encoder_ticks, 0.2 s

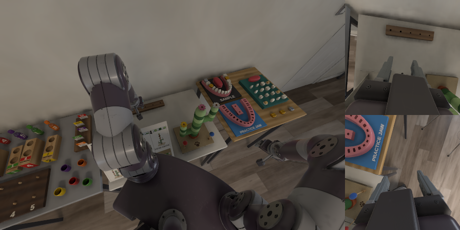R joints 22 -9 71 93 -55 -1 53, 410 -326 219, 40 -15 -90, -34 -94 1, 78. L joints 39 -5 53 107 -71 1 73, 343 424 257, 32 28 -91, 65 -76 0, 52. Torso joints 747. Base. Head 25 57. Camera 6 31 890, 50 23 -84, 42 -91 0
2296,1950,2853,3103,1419,2041,2656,78,2496,1989,2647,3269,1235,2056,2877,52,747,0,0,2048,2328,2693

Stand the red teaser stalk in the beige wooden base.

2296,1949,2854,3103,1419,2041,2656,78,2498,1978,2717,3204,1228,2052,2870,52,747,0,0,2048,2328,2693
